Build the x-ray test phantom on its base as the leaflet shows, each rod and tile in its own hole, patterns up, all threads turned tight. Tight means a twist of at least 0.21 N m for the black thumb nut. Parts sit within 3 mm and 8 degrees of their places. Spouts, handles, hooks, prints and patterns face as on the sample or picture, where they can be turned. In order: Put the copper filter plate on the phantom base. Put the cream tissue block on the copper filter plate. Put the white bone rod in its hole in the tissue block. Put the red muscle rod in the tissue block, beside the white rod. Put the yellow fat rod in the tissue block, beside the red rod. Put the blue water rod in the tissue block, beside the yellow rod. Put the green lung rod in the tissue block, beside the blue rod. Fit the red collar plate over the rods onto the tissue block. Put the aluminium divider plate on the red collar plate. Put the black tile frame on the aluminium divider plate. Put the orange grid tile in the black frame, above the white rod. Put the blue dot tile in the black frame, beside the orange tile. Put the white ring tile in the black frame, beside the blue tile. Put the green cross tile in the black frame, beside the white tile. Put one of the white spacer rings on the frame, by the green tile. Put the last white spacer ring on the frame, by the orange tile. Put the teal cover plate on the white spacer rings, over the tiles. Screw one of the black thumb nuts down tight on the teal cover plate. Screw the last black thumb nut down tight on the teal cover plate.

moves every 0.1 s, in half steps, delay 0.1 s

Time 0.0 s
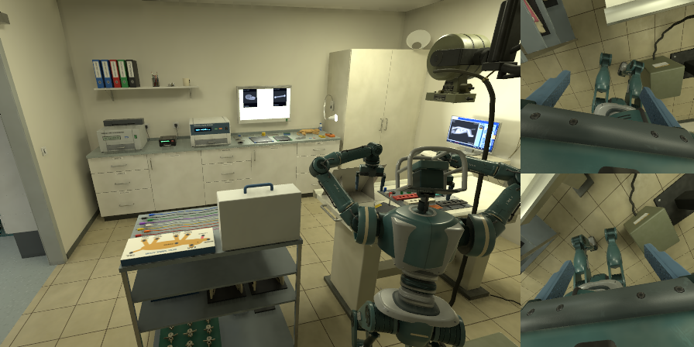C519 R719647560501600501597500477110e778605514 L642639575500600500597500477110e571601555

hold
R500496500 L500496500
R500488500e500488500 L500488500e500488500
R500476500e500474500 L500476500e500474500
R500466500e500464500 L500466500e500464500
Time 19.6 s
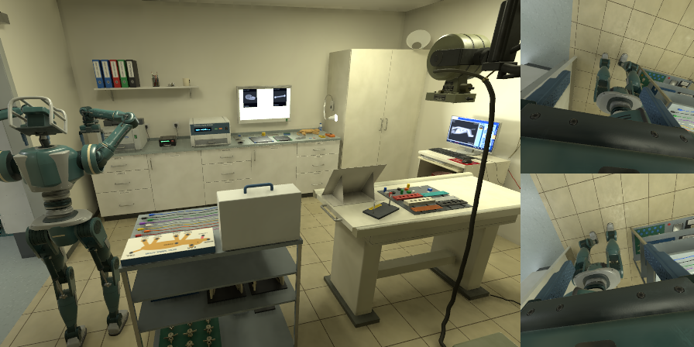C519 R223603699500600501597500524110e296562686 L148595678500600501597500524110e093557632

B535499459
B539498454
B543498449
B548497443
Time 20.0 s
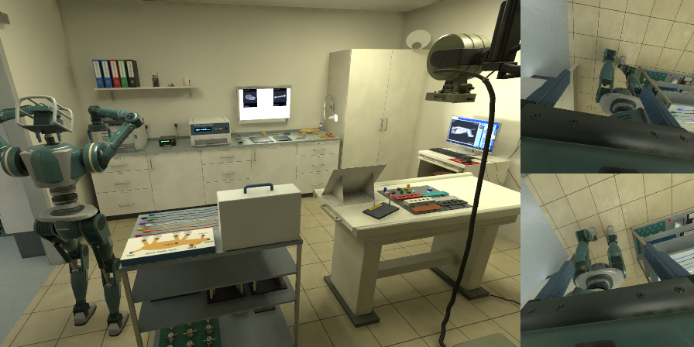C519 R231603712500600501599500511110e303562690 L154595701500600500599500511110e094557664

B552497438
B555496434
B558496430
B561495427
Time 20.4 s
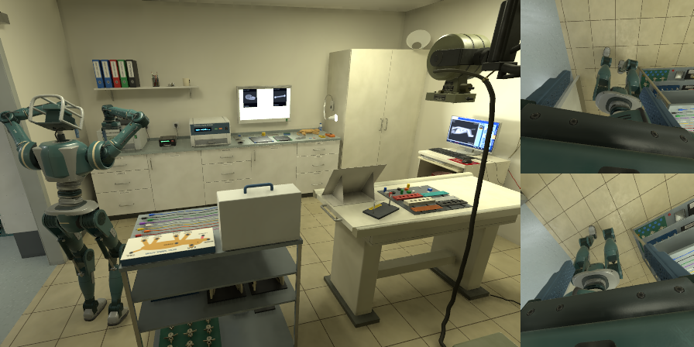C519 R247603728500600501600500492110e313562692 L169595733500600500600500491110e103557709

B564495424
B566495422
B568495419
B569494418
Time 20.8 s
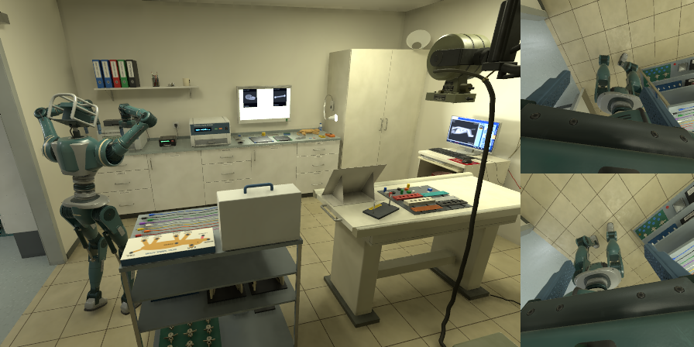C519 R270603744501600501595500468110e326562693 L195595766500600500595500468110e126557760

B570494417
B570494417
B570494416
B569494417
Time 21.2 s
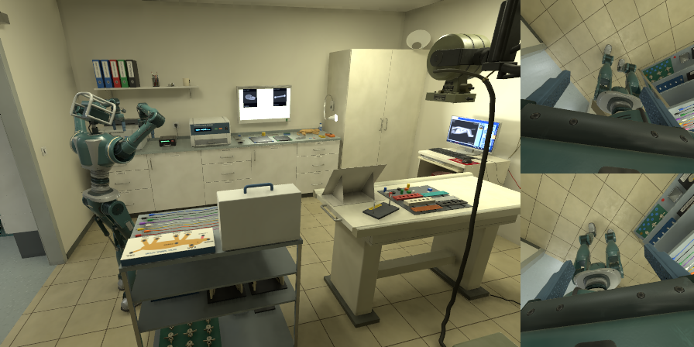C519 R298603754501600501584500445110e340562691 L232595795500600500583500445110e163557806

B568494419
B567495421
B565495422
B563495425
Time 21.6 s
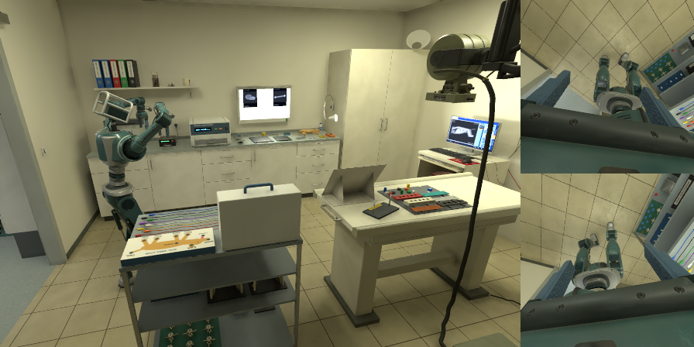C519 R327603757501600500568500426110e351562686 L273595813500600500567500426110e209557840

B560496428
B557496432
B553496436
B550497441
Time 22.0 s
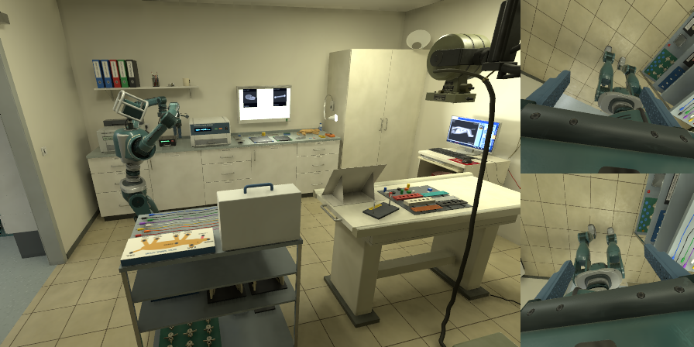C519 R353603753501600500550500413110e360562678 L311596820500600500550500413110e254557860

B546498446
B541498451
B536498456
B532499462
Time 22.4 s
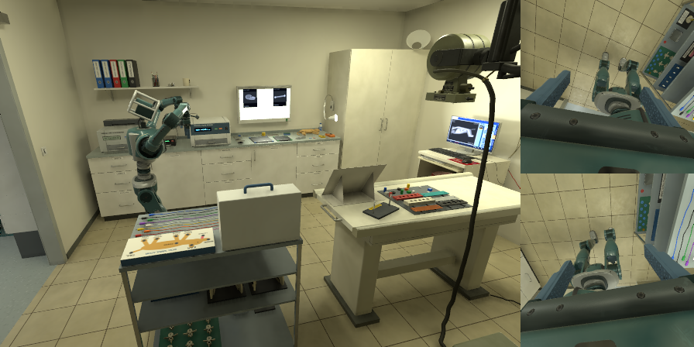C519 R371603747501600500535500406110e366562672 L341596819500600500535500406110e288557868

B527499468
B521499474
B516500481
B511500488
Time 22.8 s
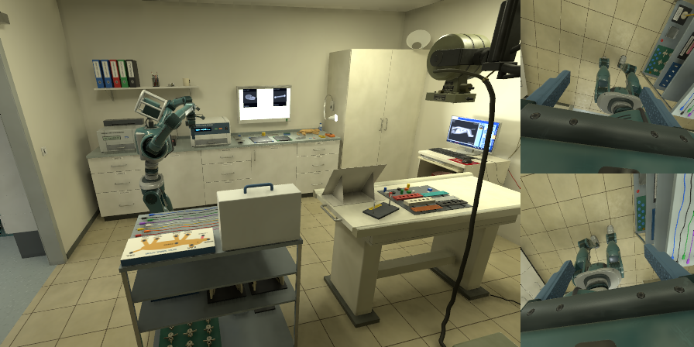C519 R380603742501600500526500404110e368562669 L357596817500600500526500403110e307557870

B505500494
B502500498
B504502499
B509503499
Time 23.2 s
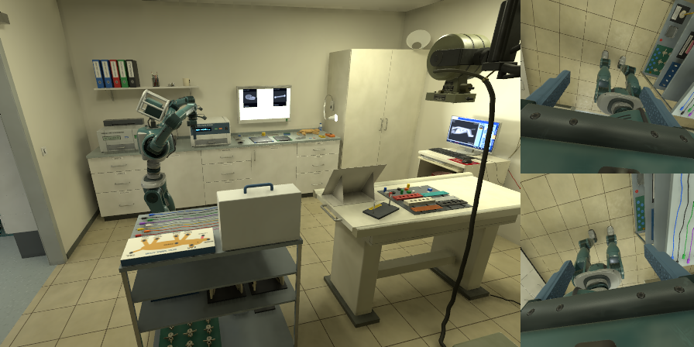C519 R382603741501600500525500403110e369562669 L360595816500600500524500403110e310557871

B513504498
B518506497
B522507496
B525508495
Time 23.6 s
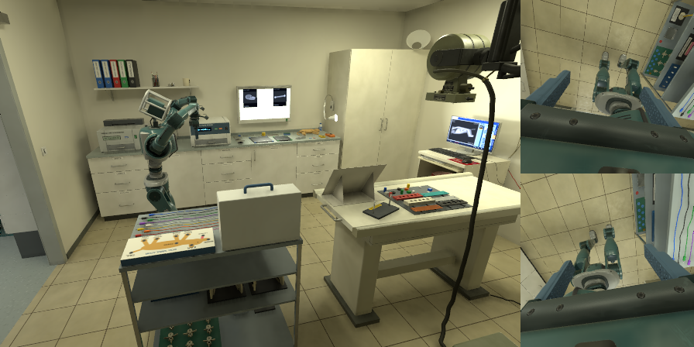C519 R387603744501600500524500403110e375562672 L366595819501600500524500403110e318557875

B529509495
B533511494
B537512493
B540513492
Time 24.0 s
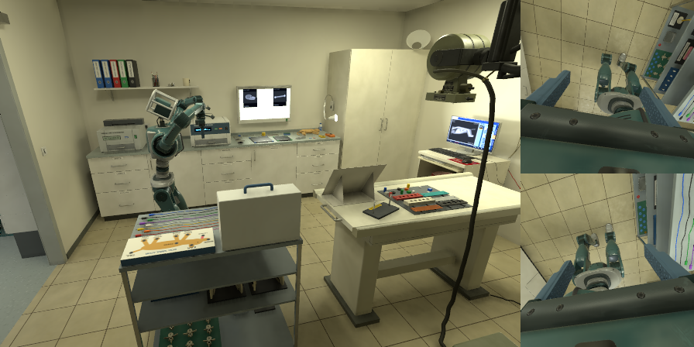C519 R399603750501600500522500403110e386562679 L379595825501600500522500402110e333557882

B543514492
B547515492
B550516491
B553517490
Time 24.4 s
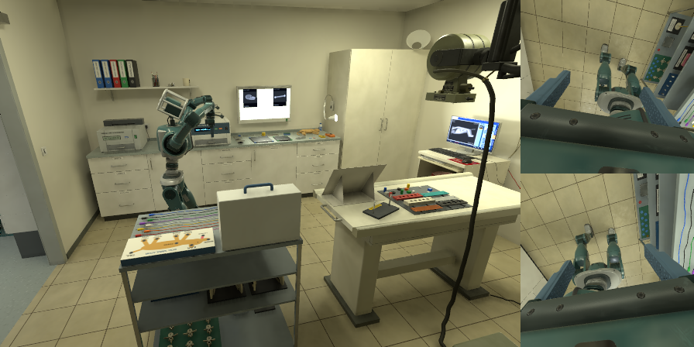C519 R416603758501600500520500402110e402562687 L398595834501600500520500402110e354557892

B555518490
B558519490
B560519489
B562520488
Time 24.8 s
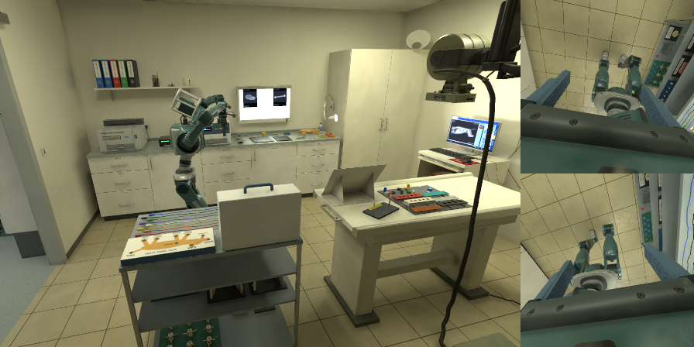C519 R439603768501600500517500401110e423562698 L423595845500600500516500401110e381557905

B564521488
B566521488
B567521488
B568522488
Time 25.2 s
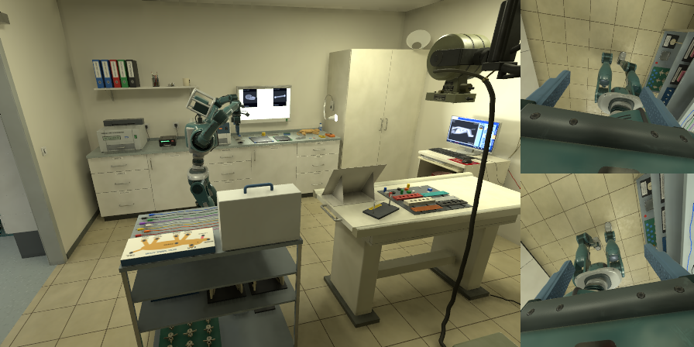C519 R465603779501600500513500401110e446562709 L452595856500600500513500401110e413557917

B570522487
B571522487
B571523487
B570523487
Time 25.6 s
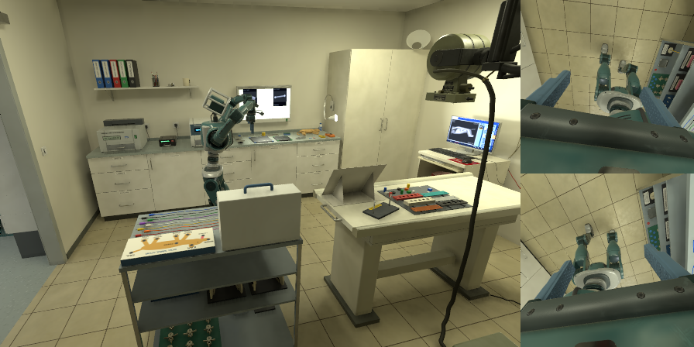C519 R493603789501600500509500400110e472562720 L484595866500600500509500400110e447557929

B570522487
B570522487
B570523488
B570522488
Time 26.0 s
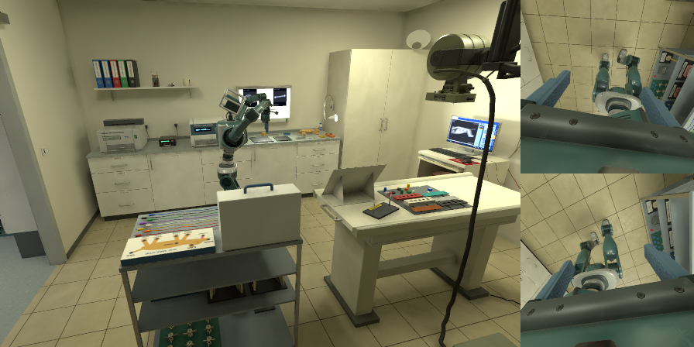C519 R522603798501600500505500400110e498562731 L516595876500600500505500400110e482557940

B568522488
B567521487
B565521488
B564520488
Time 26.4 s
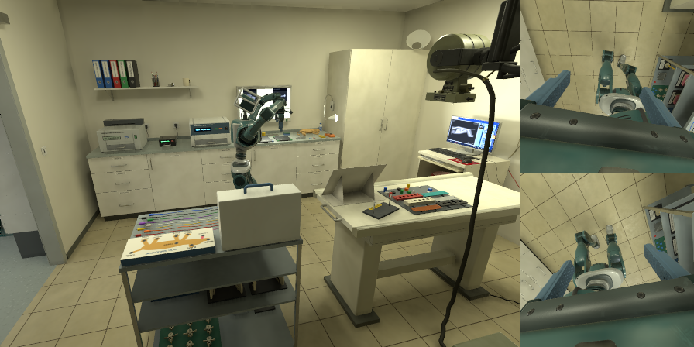C519 R551603806501600500501500400110e524562739 L547595884500600500501500400110e515557949

B562520489
B559519489
B557518490
B554517490
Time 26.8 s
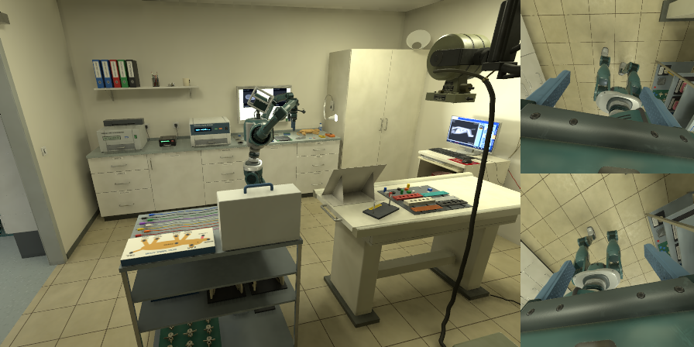C519 R576603812501600500498500400110e547562746 L576596890500600500498500400110e545557956

B551517491
B549516491
B546515491
B542514492
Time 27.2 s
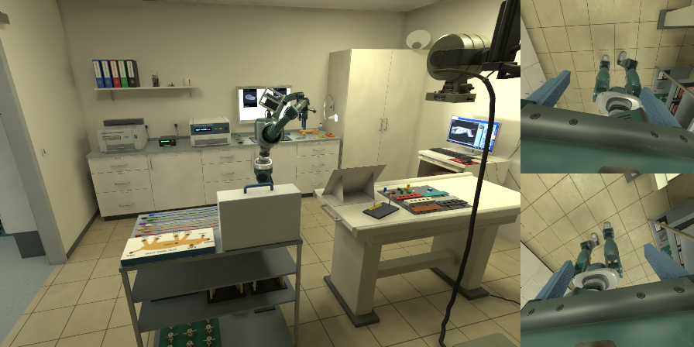C519 R598603816501600500495500400110e566562751 L599595895500600500495500400110e570557961

B539513493
B535511494
B531510494
B528509495
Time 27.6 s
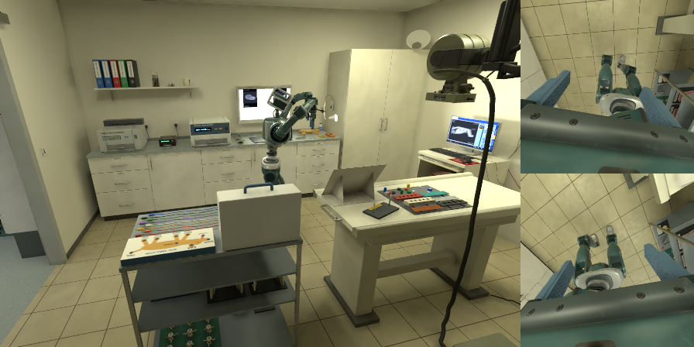C519 R614603819501600500493500400110e580562754 L617596897500600500493500400110e588557965

B524508496
B520506497
B515505497
B511504497
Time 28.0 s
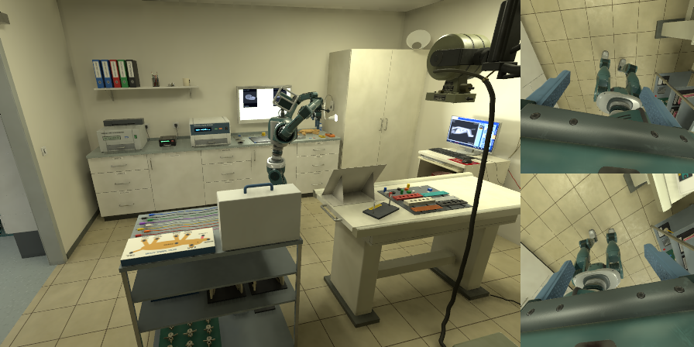C519 R624603821501600500492500400110e588562756 L628596899500600500491500400110e599557966

B507503498
B504501500
B505502498
B511505493
